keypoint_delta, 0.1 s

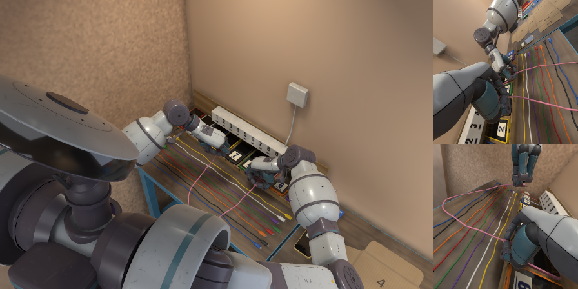R 145 1139 865, -13 99 -6, -73 -6 68, 0, tips 25 45 133, 28 70 136, 9 55 79. L -7 1039 940, 19 96 20, -94 12 31, 0, tips 24 -48 133, 28 -66 136, 9 -54 87. Base. Camera 1177, -1 72 69, 100 1 0

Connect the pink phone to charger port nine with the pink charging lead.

R505501506500500500500500500t503523486i503478485m500500501 L501501501499500499499500499t500497499i501504498m500500500 B500500500
